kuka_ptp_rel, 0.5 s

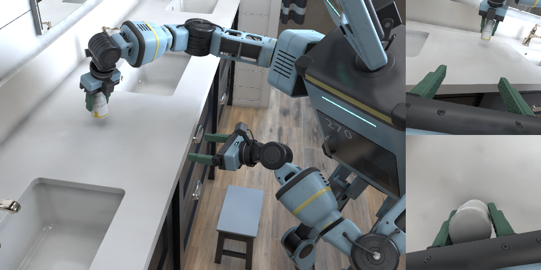R joints -48 128 81 57 77 -91 79, 618 -568 74, 8 -32 -94, -97 -25 0, 50. L joints 82 6 -68 108 -163 44 36, 480 -207 72, 48 -85 -20, -87 -49 0, 90. Torso joints 372. Camera 1014 542 748, -48 -67 -57, -82 57 2

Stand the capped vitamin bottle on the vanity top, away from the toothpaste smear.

R: PTP_REL {A1 -4.73, A2 10.79, A3 -0.23, A4 -30.93, A5 2.41, A6 6.61, A7 -15.76}
R: GRIP(39.8)
